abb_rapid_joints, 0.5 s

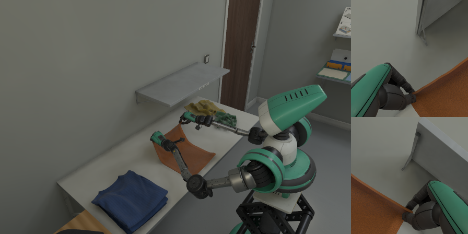R joints 49 17 -30 71 2 -25 30, 766 -139 171, 69 11 -72, 71 12 70, 0, tips 15 38 125, 17 51 125, 7 45 63, -10 43 56, -22 42 51. L joints 62 29 -57 70 -6 -24 65, 767 132 171, 69 -13 -71, -70 12 -70, 0, tips 14 -40 125, 16 -53 126, 6 -45 63, -10 -43 56, -22 -41 51. Torso joints 261. Base. Camera -196 1052 1170, 55 -65 -53, -77 -64 -2
T_ROB_R: MoveAbsJ [48.9,17.2,-30.5,71.0,2.4,-24.8,29.7], vmax, fine, tool0;
T_ROB_R: g_MoveTo 0.0;
T_ROB_R: Set_thumb [14.6,37.7,124.8];
T_ROB_R: Set_index [16.7,50.9,125.5];
T_ROB_R: Set_middle [6.7,45.2,62.6];
T_ROB_R: Set_ring [-10.0,42.7,55.7];
T_ROB_R: Set_little [-21.7,41.6,50.8];
T_ROB_L: MoveAbsJ [61.7,28.7,-57.4,70.3,-6.4,-24.2,65.3], vmax, fine, tool0;
T_ROB_L: g_MoveTo 0.0;
T_ROB_L: Set_thumb [13.6,-40.2,125.3];
T_ROB_L: Set_index [16.3,-53.2,126.0];
T_ROB_L: Set_middle [6.3,-44.9,63.0];
T_ROB_L: Set_ring [-9.9,-43.0,55.9];
T_ROB_L: Set_little [-21.8,-41.4,50.8];
Set_torso [260.8];
Set_base [0.0,0.0,0.0];

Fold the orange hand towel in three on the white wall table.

T_ROB_R: MoveAbsJ [45.7,14.9,-28.5,69.1,-2.3,-22.8,30.8], vmax, fine, tool0;
T_ROB_R: Set_thumb [17.8,62.0,114.8];
T_ROB_R: Set_index [21.3,27.0,114.0];
T_ROB_R: Set_middle [6.7,44.9,63.2];
T_ROB_R: Set_ring [-10.3,42.4,55.9];
T_ROB_R: Set_little [-21.2,41.3,51.1];
T_ROB_L: MoveAbsJ [56.9,26.9,-54.2,69.0,-12.5,-23.4,67.3], vmax, fine, tool0;
T_ROB_L: g_MoveTo 0.1;
T_ROB_L: Set_thumb [18.2,-69.8,112.0];
T_ROB_L: Set_index [22.3,-24.9,111.9];
T_ROB_L: Set_middle [6.3,-44.6,63.1];
T_ROB_L: Set_ring [-10.1,-43.3,55.7];
T_ROB_L: Set_little [-21.4,-41.4,50.7];
Set_base [0.0,0.1,0.0];
